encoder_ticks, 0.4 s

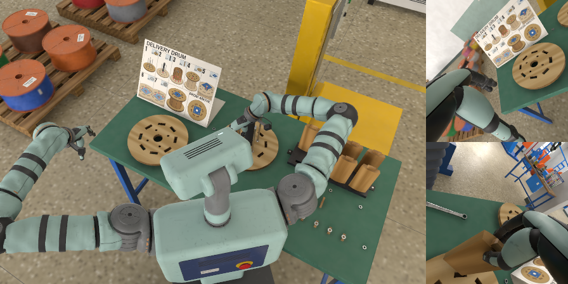R joints 86 68 -95 102 -64 50 109, 442 -166 190, -1 0 -100, 5 100 -1, 14, tips 13 26 104, 17 53 105, 3 53 105. L joints 80 114 -73 121 121 -58 23, 398 380 346, 0 0 -100, -94 34 0, 81, tips 13 10 103, 18 -89 104, 3 -90 105. Torso joints 346. Base. Camera -323 62 1289, 57 -9 -82, -18 -98 -1
3030,2823,963,3209,1321,2616,3291,14,13,26,104,17,53,105,3,53,105,2963,3344,1220,3423,3423,1384,2308,81,13,10,103,18,-89,104,3,-90,105,346,0,0,2048

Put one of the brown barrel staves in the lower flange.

3100,2737,888,3143,1241,2444,3685,0,15,45,97,17,40,100,4,47,102,2963,3345,1220,3424,3423,1385,2307,81,13,10,103,18,-89,104,3,-90,105,346,0,0,2048
